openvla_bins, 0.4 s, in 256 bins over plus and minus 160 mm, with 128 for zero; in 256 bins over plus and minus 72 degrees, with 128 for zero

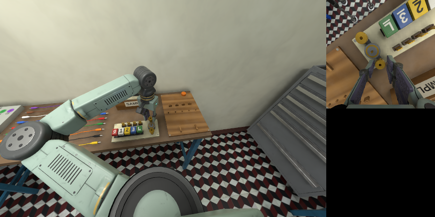R -70 49 595, 0 68 73, -91 -30 28, 32. Base. Head -7 47. Camera 516, 0 -68 -73

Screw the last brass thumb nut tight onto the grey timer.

128 126 129 128 70 67 68 128 128 128 128 128
